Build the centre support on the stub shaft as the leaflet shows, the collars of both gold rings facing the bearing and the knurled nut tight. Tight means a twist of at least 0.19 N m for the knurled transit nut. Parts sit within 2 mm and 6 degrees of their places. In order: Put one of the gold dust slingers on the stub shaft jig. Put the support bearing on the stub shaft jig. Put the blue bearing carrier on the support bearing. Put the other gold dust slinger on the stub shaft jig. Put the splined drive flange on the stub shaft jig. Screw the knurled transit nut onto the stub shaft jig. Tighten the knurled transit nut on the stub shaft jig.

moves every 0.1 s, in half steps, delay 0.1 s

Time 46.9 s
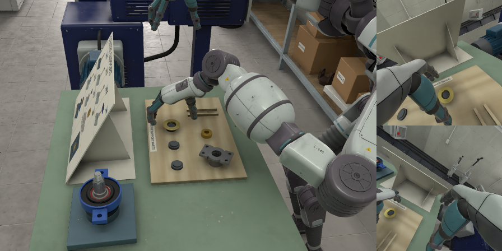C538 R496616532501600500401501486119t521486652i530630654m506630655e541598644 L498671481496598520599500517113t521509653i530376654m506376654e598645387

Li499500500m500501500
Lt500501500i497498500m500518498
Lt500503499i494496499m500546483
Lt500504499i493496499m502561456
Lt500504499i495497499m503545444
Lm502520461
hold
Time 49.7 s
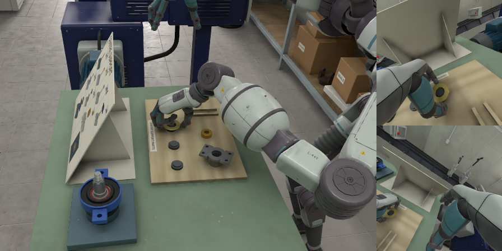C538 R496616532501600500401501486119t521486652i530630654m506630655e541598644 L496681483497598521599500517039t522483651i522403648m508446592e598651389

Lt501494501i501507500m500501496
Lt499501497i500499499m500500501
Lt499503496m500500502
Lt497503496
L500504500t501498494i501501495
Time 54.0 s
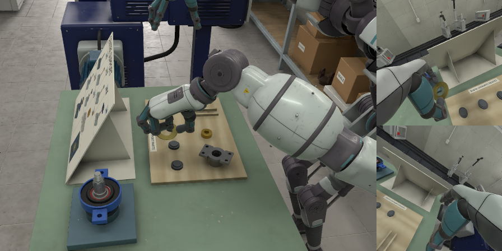C538 R496616532500600500401500486119t521486652i530630654m506630655e541598644 L494643424497598521599500516029t523476636i524409637m509444579e620626370

L416504431e447502523
L414506433
L416506433
L417506436
L422504440
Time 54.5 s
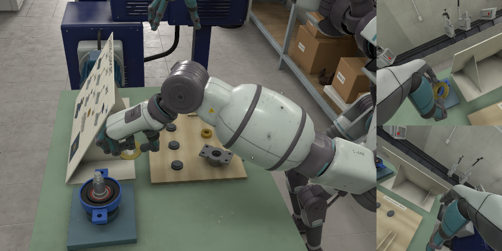C538 R496616532501600500401501486119t521486652i530630654m506630655e541598644 L472643405498598521599499516029t523476636i524409637m509444579e606627377

L432504448
L455512467
L478516486
L493512495
hold
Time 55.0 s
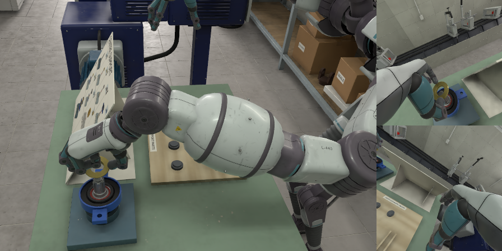C538 R496616532501600500401501486119t521486652i530630654m506630655e541598644 L457646393497598521599499517029t523476636i524409637m509444579e594626384

hold
L499502502
hold
hold
hold
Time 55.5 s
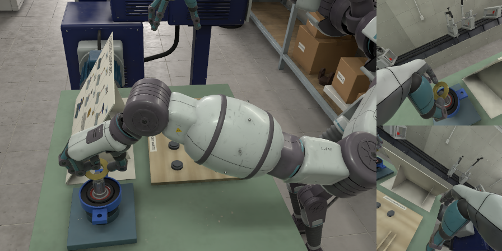C538 R496616532501600500401501486119t521486652i530630654m506630655e541598644 L457647393497598521599500517029t523476636i524409637m509444579e594627384

hold
L501500498496500501500
L503502497494500500500t501496499i500504499
L503514497492500499500t501497499i500503499e508498495
L503528497491500501500e511504493
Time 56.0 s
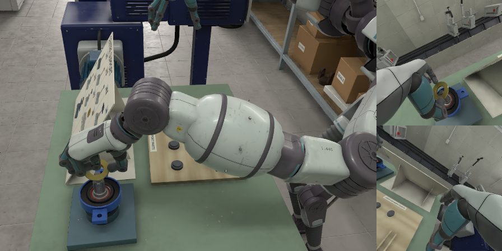C538 R496616532501600500401501486119t521486652i530630654m506630655e541598644 L457647393497598518599500517029t523476636i524409637m509444579e594627384

L503542499e510514495
L502550501e510520497
L500552500e504520499
L500546500e506518500
L500532500
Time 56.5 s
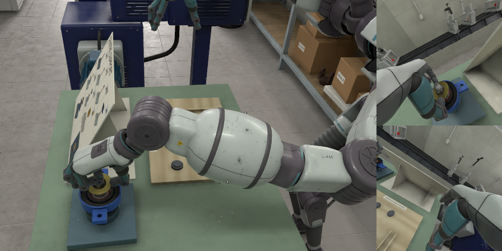C538 R496616532501600500401501486119t521486652i530630654m506630655e541598644 L458659392496599514599501517029t524475636i524408637m509444579e597630383

L500520500
L500514500t500499499i500502499m500500501
L500512500
L500508500m500501502
hold
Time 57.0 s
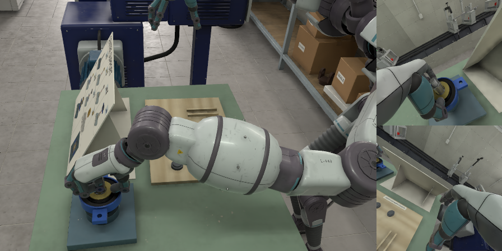C538 R496616532501600500401501486119t521486652i530630654m506630655e541598644 L458664392496599514599502517030t524476635i524408636m509444580e597633383

Lt500497500i500503500
hold
Lt500498500i500502500m500500499
Lt500499500i500501500
Lt500501500i500500501m500500501
Lt500501501i500499501m500500501
Lt498502503i500499503
Lt498501502i499498503
L502504501t500503506i499498505
Li499498505
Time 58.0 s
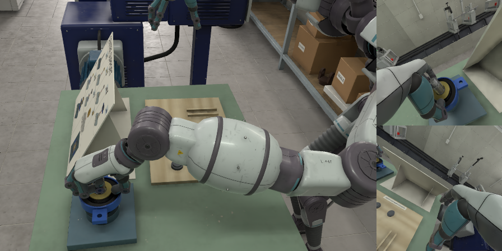C538 R496616532501600500401501486119t521486652i530630654m506630655e541598644 L458664392496599514599502517032t522478638i524406639m509445581e598633383

Lt500503504i499499504
hold
Lt498504501
Lt497504501
L500508500t499505501
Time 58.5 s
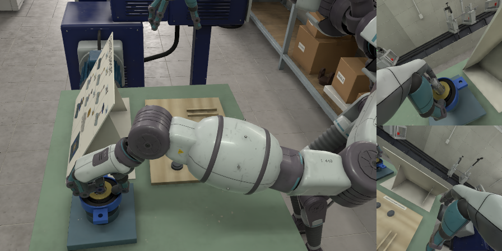C538 R496616532501600500401501486119t521486652i530630654m506630655e541598644 L458664392496599514599502517033t522477642i523404644m509445581e597633383

Lt499505500i500500499
L500506500t499506500
L500504500
L500500500
L501498498
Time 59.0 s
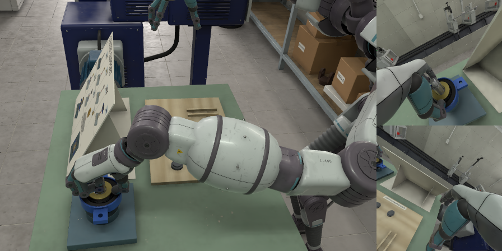C538 R496616532501600500401501486119t521486652i530630654m506630655e541598644 L457664392496599514599501517034t522479641i523404644m509445581e597633383

L503494499t500505500
L502484501
L500468500t500503500
L500442500t501500500m500501503
L501422503t501498500i500499499m500501507
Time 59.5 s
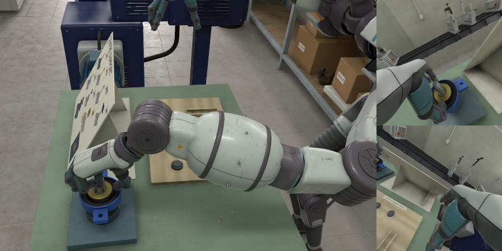C538 R496616532501600500401501486119t521486652i530630654m506630655e541598644 L458659392496599514599502517038t522483641i523404644m509445581e597631383

L513414511m500500508e498464493
L530422522i500499500m500500507e514468484
L558454540m500500505e540486472
L580490555e560502464
L583510558501494498500
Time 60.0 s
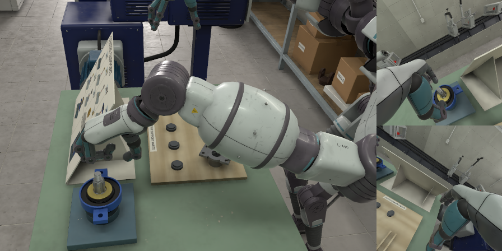C538 R496616532501600500401501486119t521486652i530630654m506630655e541598644 L467641399496599514599502517036t523481641i523403643m509446592e600624379

L576514555501486496500
L567518550499476496500
L563520548498466495500
L566524552498462495500
L572526554498464495500e517500493
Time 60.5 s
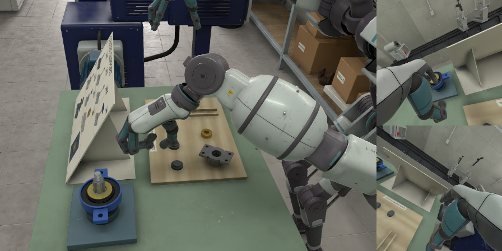C538 R496616532501600500401501486119t521486652i530630654m506630655e541598644 L486645413495599511593500538036t523481641i523403643m509446592e614626373

L574526554496464494500e510498495
L576526555496462494500
L573526556496462494500
L571526556496462494500
L573528556496462492500
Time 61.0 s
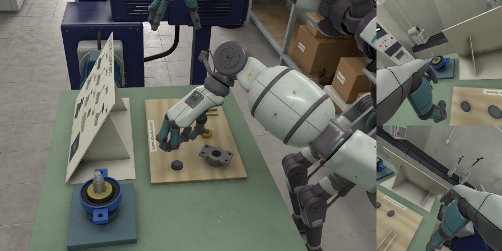C538 R496616532501600500401501486119t521486652i530630654m506630655e541598644 L506652427495600506574500567036t523481641i523403643m509446592e617628372

L571526556496464492500e467504516
L558520544496470494500e468484512
L545516533496478494500e474476508
L540516531498480493500e475464506
L537514528498480495500e473440503
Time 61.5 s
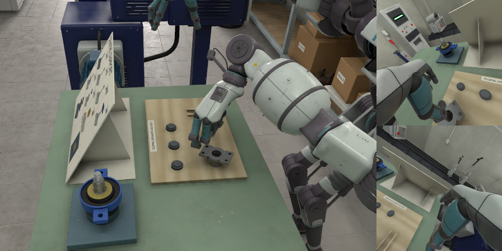C538 R496616532501600500401501486119t521486652i530630654m506630655e541598644 L523658439498600502553500585036t523481641i523403643m509446592e611627374

L535514527498480495500e474420501
L532516522498480495500e475420506
L522518514e486442503
L512522507e496466501
L504514501e497478501
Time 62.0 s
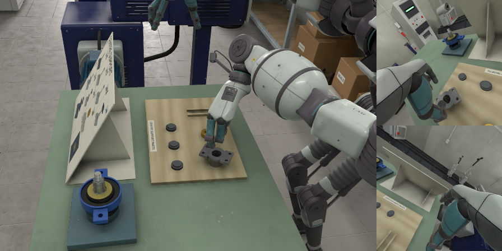C538 R496616532501600500401501486119t521486652i530630654m506630655e541598644 L531662445500600500540500592036t523481641i523403643m509446592e605610375

L500504500e497482503
Le500484500
hold
hold
hold
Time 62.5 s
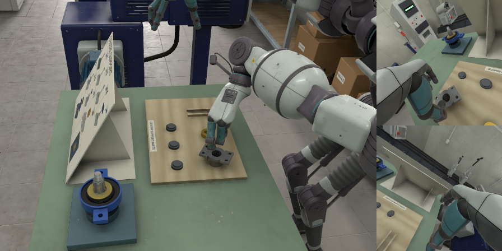C538 R496616532501600500401501486119t521486652i530630654m506630655e541598644 L531664445500600500540500592036t523481641i523403643m509446592e605606375

hold
Lt500502502i500497503m500500503
Lt501509507i501489508m499499518
Lt500519511i504478511m497478546
Lt494525508i505474506m497440555
Lt498521502i506486502m498431537
Lt502511499i504495500m500449512
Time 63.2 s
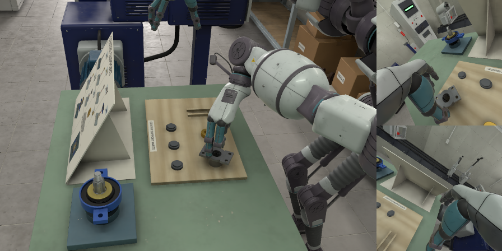C538 R496616532501600500401501486119t521486652i530630654m506630655e541598644 L531664445500600500540500592081t521502653i526378655m506422642e605606375

Lt502505499i502497499m500477500
hold
Lm500498500
hold
hold
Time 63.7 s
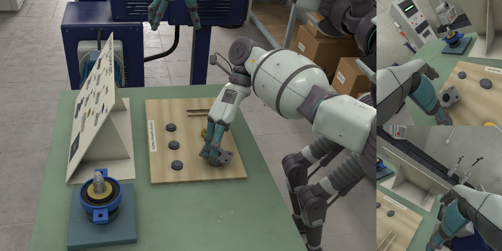C538 R496616532501600500401501486119t521486652i530630654m506630655e541598644 L531664445500600500540500592119t521514652i530376655m505370654e605606375

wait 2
L500508500500498500500t500492501i500500499m500504500e497490501
L501518503t500489501i500503499m500507500e495486502
L501530503t500488501i500505499m500510500e495488502
L501540503t500489500i500506499m500510500e495500502
L499540502t500489500i500507499m500510500e495510502
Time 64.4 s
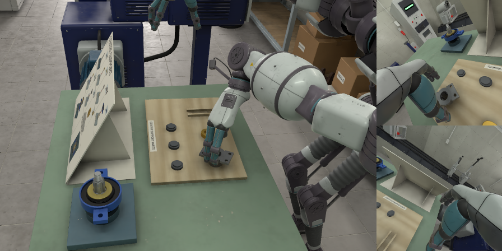C538 R496616532501600500401501486119t521486652i530630654m506630655e541599644 L531669446500600500539500592100t522501653i530382655m506379654e604604376

L502536501t500489500i500509500m500510500e497514501
L502526501t500494500i500510500m500511500
L500518500t500495500i500505500m500505500
Li500504500m500505500
Lt500499500i500501500m500501500
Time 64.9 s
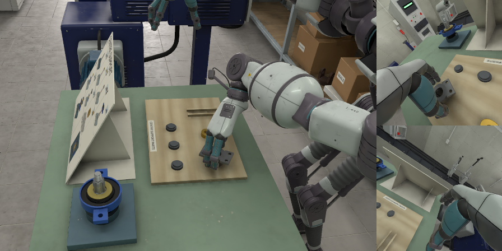C538 R496616532501600500401501486119t521486652i530630654m506630655e541599644 L531676446500600500539500592075t522488653i530394655m506393654e603606376

Lt500493500i500506500m500504500
Lt500499500i500502500
Lt500497500i500502500m500502500
Li500502500m500502500
Lt500496500i500505500m500505500
Lt500493500i500508500m500508500
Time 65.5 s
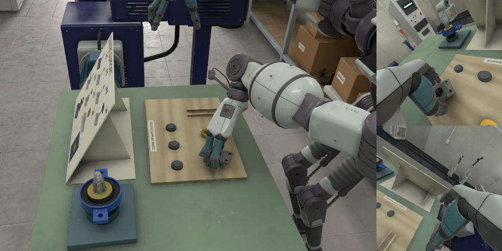C538 R496616532501600500401501486119t521486652i530630654m506630655e541599644 L531676446500600500539500592065t522484653i529399655m506398655e603606376

Lt500490500i500510500m500510500
Lt500490500i500511500m500511500
Lt500503500i500501500m500505500
Lt500498499i500503499m500500499
Lt501489498i500507498m500502499
Lt501481497i500512498m500504499
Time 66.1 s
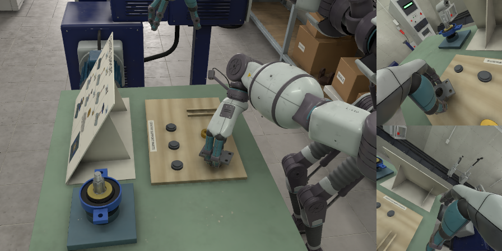C538 R496616532501600500401501486119t521486652i530630654m506630655e541599644 L531676446500600500539500592051t522479653i529408655m506408654e603606376

Lt501480497i500512498m500505499
Lt501480497i500513498m500506499
Li500514498
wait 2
L500490500
L500478500
L500458500
L497446497
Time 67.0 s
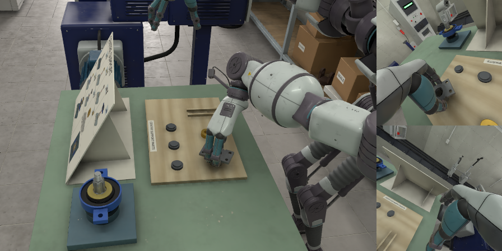C538 R496616532501600500401501486119t521486652i530630654m506630655e541599644 L531674446500600500539500592048t522477653i530409655m506409655e603606376

L484440490500506500500e510470495
L470442478500516500500e520472490
L451450465500526500500e531476486
L439460457500534500500e536484483
L432460452499538502500e535488485
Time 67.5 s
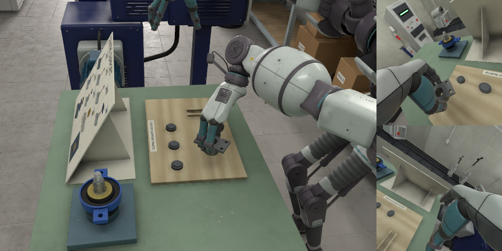C538 R496616532501600500401501486119t521486652i530630654m506630655e541599644 L525660441501600500549500587048t522477653i530409655m506409655e608600374

L432462452500538500500e530490487
L430458451501538503500e533488486
L430458451501538503500
L431458450499538502500
L430458451501536503500
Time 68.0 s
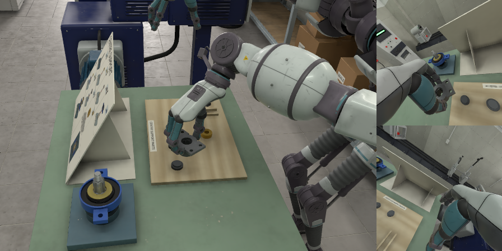C538 R496616532501600500401501486119t521486652i530630654m506630655e541599644 L506650428501600500576499565048t522477653i530409655m506409655e615597371

L430460451501536503500
L430460451501538503500e500492500
L433464455501538503500e494488504
L438468459499536502500
L439470457499530502500
